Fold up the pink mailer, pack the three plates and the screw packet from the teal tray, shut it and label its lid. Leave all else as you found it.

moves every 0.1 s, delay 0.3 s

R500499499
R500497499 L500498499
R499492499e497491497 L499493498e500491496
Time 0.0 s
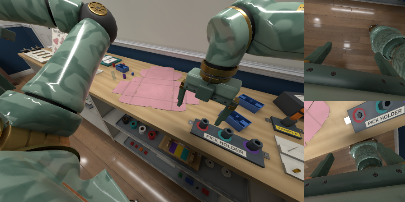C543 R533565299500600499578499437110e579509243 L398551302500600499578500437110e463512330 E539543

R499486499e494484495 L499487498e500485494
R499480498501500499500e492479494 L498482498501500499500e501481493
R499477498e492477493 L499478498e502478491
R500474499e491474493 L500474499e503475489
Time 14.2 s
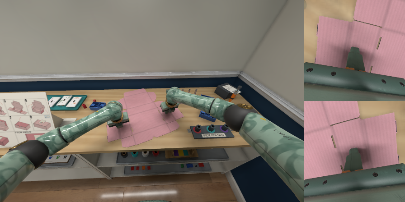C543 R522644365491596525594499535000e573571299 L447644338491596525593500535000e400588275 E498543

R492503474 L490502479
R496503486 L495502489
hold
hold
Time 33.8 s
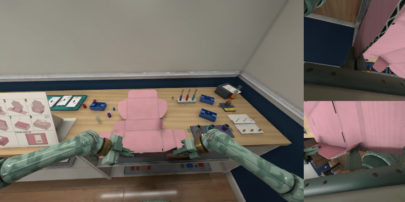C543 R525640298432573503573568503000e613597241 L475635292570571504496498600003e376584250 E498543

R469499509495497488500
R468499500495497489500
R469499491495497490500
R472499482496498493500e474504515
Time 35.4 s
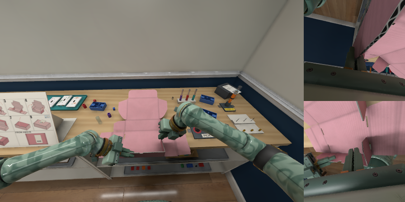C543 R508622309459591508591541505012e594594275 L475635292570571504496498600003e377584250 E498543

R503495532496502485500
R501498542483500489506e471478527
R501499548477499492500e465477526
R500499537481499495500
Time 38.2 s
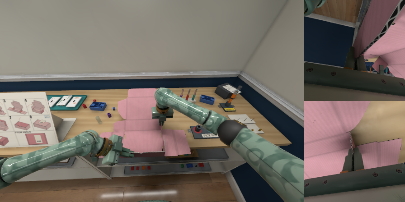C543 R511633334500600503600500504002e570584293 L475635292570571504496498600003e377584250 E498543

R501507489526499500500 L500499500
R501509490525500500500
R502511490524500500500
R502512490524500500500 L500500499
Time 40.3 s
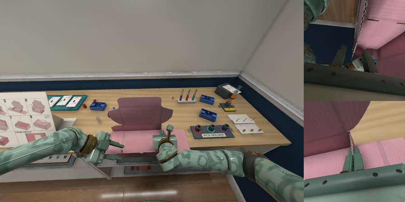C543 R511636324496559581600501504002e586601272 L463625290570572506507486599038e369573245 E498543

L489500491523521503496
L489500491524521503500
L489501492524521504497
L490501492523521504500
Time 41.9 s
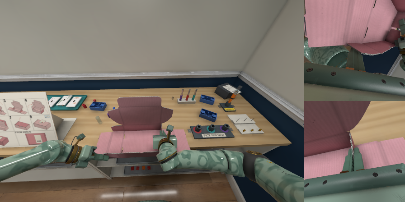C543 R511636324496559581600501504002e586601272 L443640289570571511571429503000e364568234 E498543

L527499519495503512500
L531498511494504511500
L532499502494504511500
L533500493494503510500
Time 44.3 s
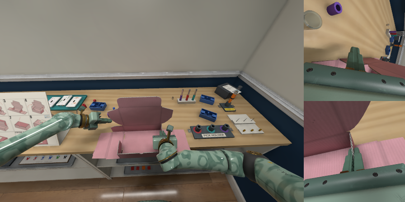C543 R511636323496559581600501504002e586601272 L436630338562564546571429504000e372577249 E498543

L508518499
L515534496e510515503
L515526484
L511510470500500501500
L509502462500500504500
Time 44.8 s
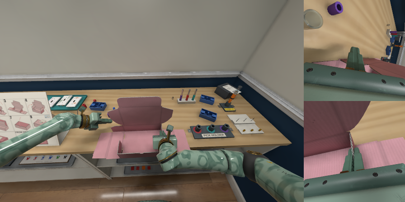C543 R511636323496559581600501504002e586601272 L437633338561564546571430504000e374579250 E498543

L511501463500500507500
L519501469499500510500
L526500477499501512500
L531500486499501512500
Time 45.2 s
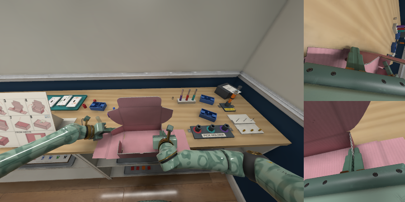C543 R511636324496559581600501504002e586601272 L442640327559566546573432504000e372579245 E498543

L534500494498500512500
L534499504498500512500
L532499514498501510500
L528500523498501506500
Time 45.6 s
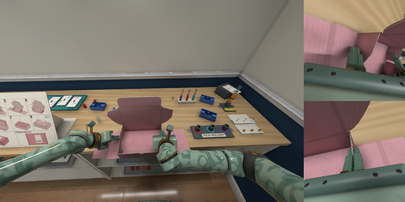C543 R511636323496559581600501504002e586601272 L453640316548575545583445504000e374583244 E498543

L521499527499500503500
L512499518
L503496504499501499500
L493479489495503495500
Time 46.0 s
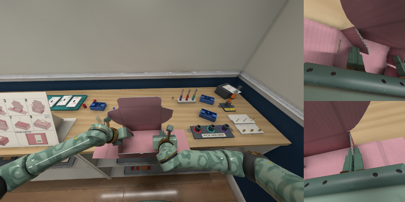C543 R511636323496559581600501504002e586601272 L466640322537582543590457505000e387592257 E498543

L485461477491505491500
L474460471493504491500
L465470469497502493500
L460487466498502491500
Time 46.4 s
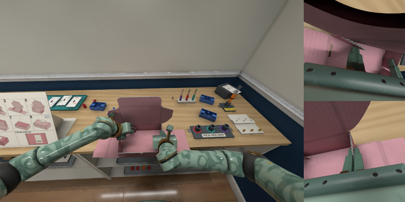C543 R511636323497559581600501504002e585602272 L469638325538583540590457505000e388591260 E498543

L457499463498502487500
L456504464498502486500
L457504465499502487500
L464508470499501488500
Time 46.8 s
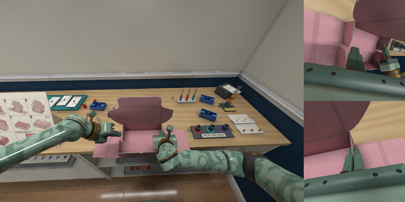C543 R511636324497559581600501504002e586602272 L454624310551580531583445505000e371576247 E498543

L470513475500500489500
L476515478500501491500
L484513485500500494500
L492509492501500496500
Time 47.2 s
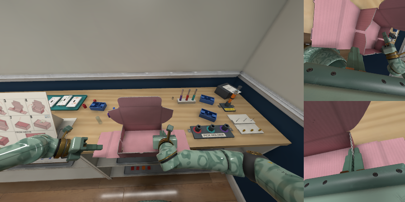C543 R511636324497559581600501504002e586601272 L437626295567569528571429504000e361555229 E498543

L497508495501500497500
L498508495
L497508495500500498500
L497507495500500497500
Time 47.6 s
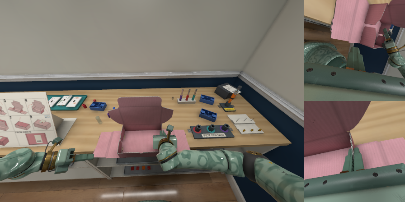C543 R511636324497559581600501504002e586602272 L429631288574561529563422504000e360551226 E498543

L498507495501500497500
L499508495501500498500e501510492
L497508494500499498500e502514485
L494509493500499498500e502513483
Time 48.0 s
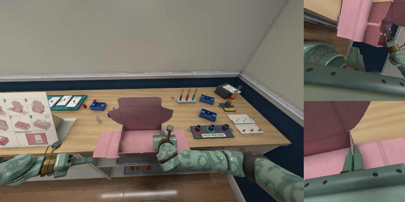C543 R511636323497559581600501504002e586602272 L428635286576558529560420503000e360552225 E498543

L494509494500499498500e503513488
L496521498501499496500e510535482
L496540501501499493500e522562474
L498536501e523554481
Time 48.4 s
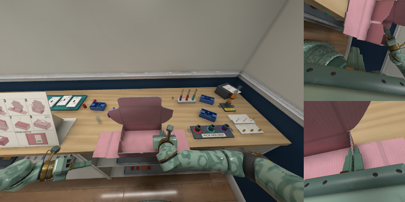C543 R511636324497559581600501504002e586601272 L427638283578555530557418503000e361557221 E498543

L500516500500500498500e511522493
hold
hold
L500500513e504508504
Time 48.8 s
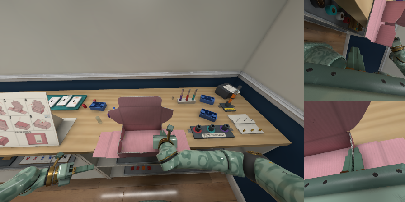C543 R511636323497559581600501504002e586601272 L425651283582548532550414503000e368577212 E498543

L500499525e507515510
L502496527500501500500e505512514
L505491522
L508481514499501500500
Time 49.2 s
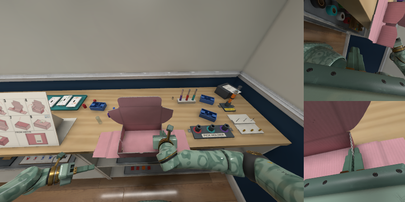C543 R511636324497559581600501504002e586602272 L425652285582548532550413502000e369579213 E498543

L510473508499501501510
R499504500 L512470508499502502500
L512471511498503503513
L513473516498503505500
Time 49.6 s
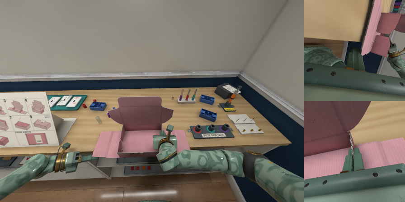C543 R512636324497559580600500503002e586602272 L426647294582548530550413502000e370581218 E498543

L517477520499501507516
L520480522500499509500
L519482522501498512518
L520484520502497514500
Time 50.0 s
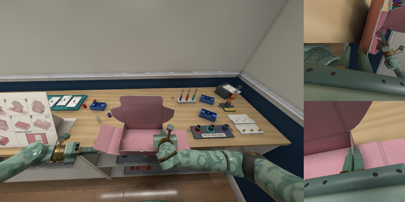C543 R513636324500559580600499501003e585602272 L430635299580554526555417502021e365573223 E498543

L522486518503497514503
L522486514503496511500
L522487511503496508503
L523489509503497507500
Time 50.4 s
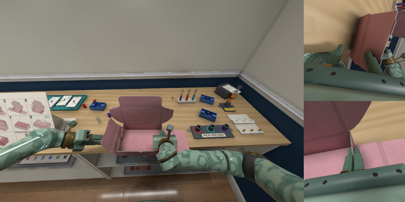C543 R512636324498559581600500503002e585602272 L438627308569567529569428503055e365571232 E498543

L523492508503497506504
L522501509503497505500
L521510510503497505500
L520516510504497507500
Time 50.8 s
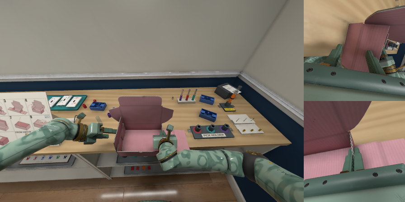C543 R511636324497559581600500503002e585602272 L448622313557574535579439503060e369576240 E498543

L518518511505497509500
L512523511506496514500
L504527512508495520491
L498525510508496525500
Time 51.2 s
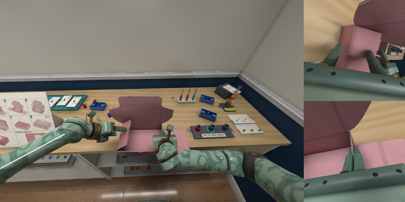C543 R511636324497559581600500503002e585602272 L457625317548577541584446503064e376586247 E498543

L494521508507497528488
L492516505505498530500
L492512503503499530490
L494508501501500522500
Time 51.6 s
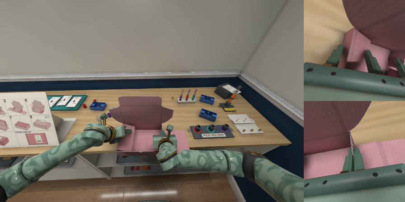C543 R511636324497559581600500503002e585602272 L460634322523582552596471503056e388596252 E498543

L496506500500500513500
L498504499499500506500
L499502499499500502490
L498501499499500498490
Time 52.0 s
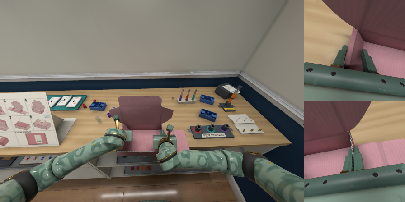C543 R511636324497559581600500503002e585602272 L457639323489581557599510504036e400603257 E498543

L497500500500499496490
L497499500500499495490
L497498500500499494490
L498497501500499494490
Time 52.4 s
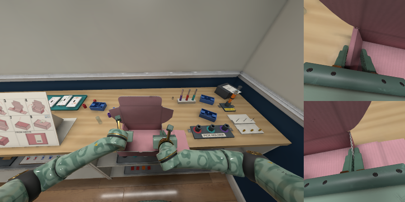C543 R511636324497559581600500503002e586602272 L457640323488581557599513503031e401603258 E498543

L499497501500499495490
L499498501500500497491
L500499500500500500493
L501499500500499501494
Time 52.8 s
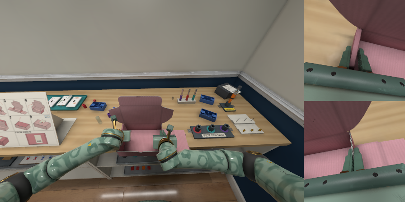C543 R511636324497559581600501504002e586601272 L456639323496582557600503504017e396601256 E498543

L502499500500499500495
L502500500500499500495
L502500500500499500495
L502499500
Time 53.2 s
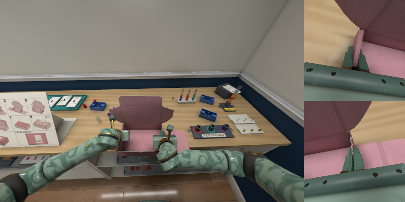C543 R511636324497559581600501503002e586601272 L456639323498582557600500503010e395600255 E498543

L502500500500499499508
L502504500
L502510500
L502513500
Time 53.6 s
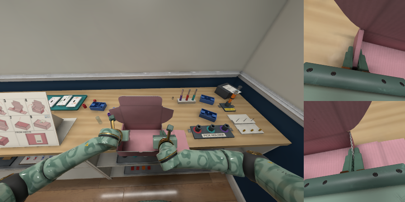C543 R511636324497559581600501503002e586601272 L456639323497582557600501503009e395600255 E498543

L502514500500499500508
L502511499
hold
L502508500
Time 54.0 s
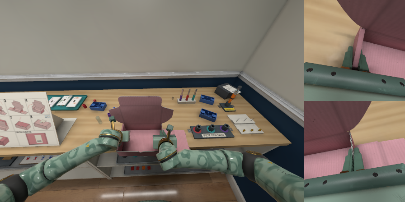C543 R511636324497559581600500503002e585602272 L456641324498582558600500503010e395601255 E498543

hold
hold
R500504499501499499524 L502504500501499501490
R498504499 L502502500
R490504499e490502503 L502501501502499500500
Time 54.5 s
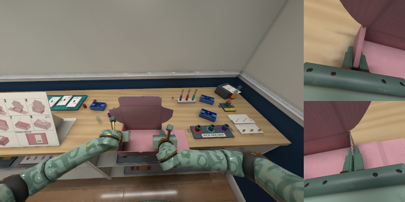C543 R511636324497559581600500503002e585602273 L456642323498583556600500504010e395601255 E498543

R484500498501500500500e483504503 L502501500
R491481492501502500500e488507497 L501502496
R504460487500503502500e499506492 L501502493
R518466485492499510500e526494493 L501502493
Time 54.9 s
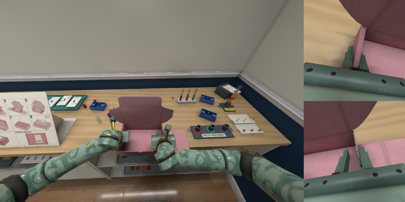C543 R509636324497560580600500504026e584602273 L456642323498582557600500503009e395601254 E498543

R528483485483495518496e554477494
R534492486479493522500e569461490
R535493485477493523500
R534494484476492523500
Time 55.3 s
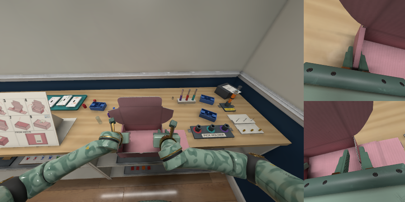C543 R512624318490566574599510504025e586602271 L456642321498582557600500504009e396601253 E498543

R533496483477491524486
R531501482481491523500
R528506481485491522500
R525510480489492521493
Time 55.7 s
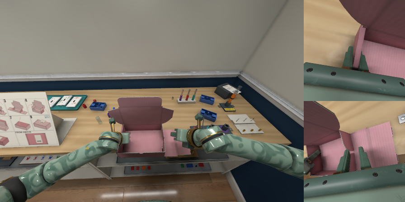C543 R527622311458578546590544506009e615583264 L456642321498582557600500504009e395601253 E498543

R522515479492494519500
R519521477494496516500
R514527472498499513500e504503478
R509532467502502512500e501512474
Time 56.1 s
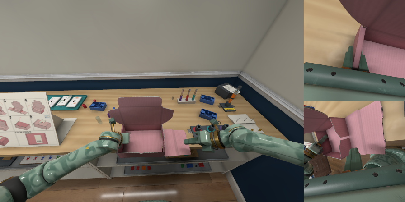C543 R539626303430568523570571504000e631565249 L456642321498582557600500504009e395601253 E498543

R505539473502503510500e495526476
R503547487502502508500
R501538496501501505500
R500517498
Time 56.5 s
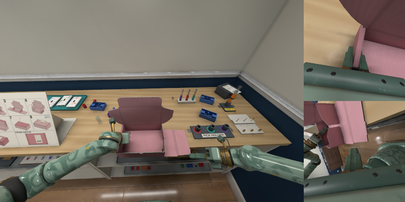C543 R544639290419554522555583502000e633565239 L456642321498582557600500504009e395601253 E498543

R499503499500500500500
hold
hold
R500500509
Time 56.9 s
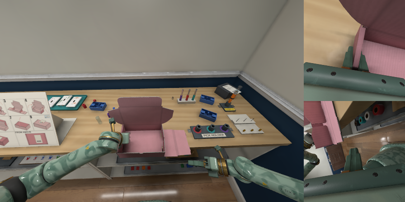C543 R545651288416548524550587502000e628578233 L456642321498582557600500504009e395601253 E498543

R500500523500501500500
R496495526
R489485518500501500510
R488475511500500499507
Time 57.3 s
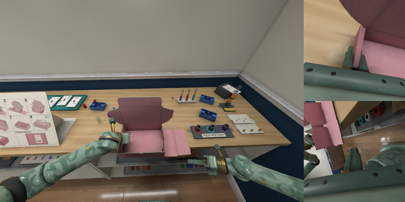C543 R545651292416548525550587502000e628579234 L456642321498582557600500504009e395601253 E498543

R488468508499497498515
R487468511498497496500
R486471517498498494531
R481474521499499492500
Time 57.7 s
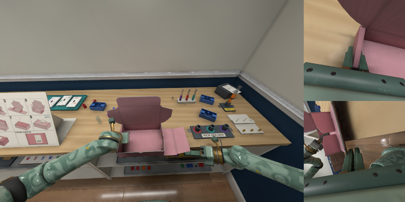C543 R542645298416548525550586502004e628577239 L455642321496582557600501505009e395601253 E498543

R478479524501501489520
R477482523502503486500
R476484521503504483503
R476485518504505485500
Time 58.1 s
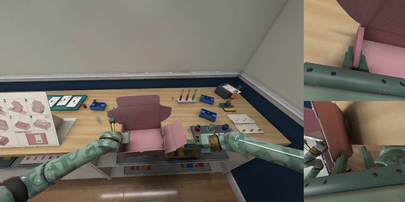C543 R536631306421558521560580502049e629570249 L455642321497583556600500506009e396602253 E498543

R477485514505505490503
R477487509504504494500
R477490507504503494504
R477497507503503494500
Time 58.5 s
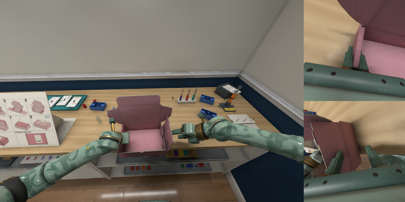C543 R525624314437572528576565503060e623571262 L455642321497583556600500505009e396602253 E498543

R477507508503503495500
R479514509504503494500
R480517509505503493500
R485521510507504489500
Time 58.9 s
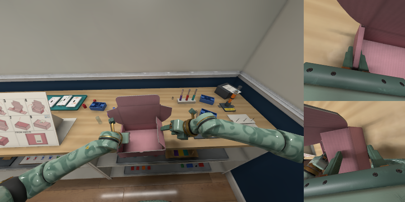C543 R515622317445576535581558503064e615576271 L455642321497583556600499506009e395601253 E498543

R493525511508505483491
R499525511509504477500
R504522510510503473491e463511516
R507517506508502471500
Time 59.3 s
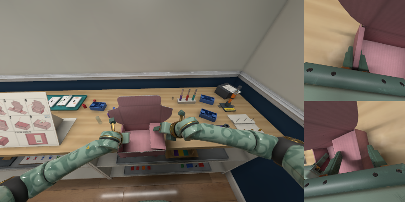C543 R508629321458579544589546503063e603584277 L455642321496583556600501506009e396602253 E498543

R508511504506501469489
R507508502503500474500
R504506501501500483500
R503505500500501491500
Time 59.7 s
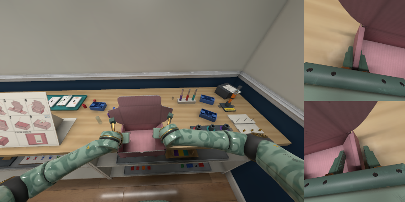C543 R509638325493583556600507503036e588590283 L456642321497583556600501505009e396602253 E498543

R503504500499501496463
R504503499499500500500
R505501500500500503500
R503501500499501504500
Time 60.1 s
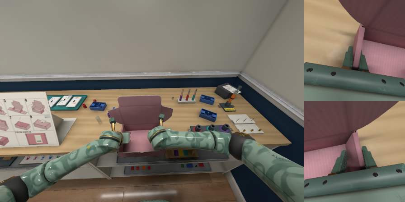C543 R510640325510581558599485503035e577593285 L456642321497583556600500505009e396602253 E498543

R501500500499501504500e506497500
R501499500500501504500
R502499501500502504500
R502500501499502502500
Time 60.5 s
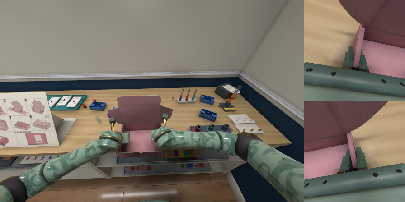C543 R511639325503582558600494504012e581592285 L455642321497583556600501504009e395601253 E498543

hold
hold
R501505501500501500508
R502511501
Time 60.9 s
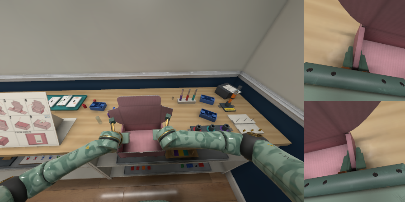C543 R511639325497582558600500504009e585591284 L456642321498583556600500504009e395601253 E498543

R502513500
R502514500500501499508
hold
R502509500
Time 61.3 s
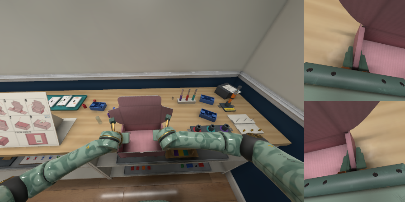C543 R511641325497581558600501504010e585591284 L456642321497583556600500505009e396602253 E498543

hold
hold
hold
R502504501502502499490 L501500500
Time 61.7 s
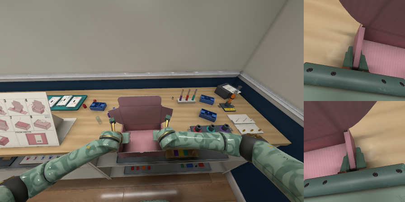C543 R511642325497583556600501505010e585591284 L456642321497583556600500505009e396602254 E498543

R501500502 L500499501
R496499509e492498505 L495499508
R490500516 L489499515
R488501519 L487500517
R488501519 L487500518
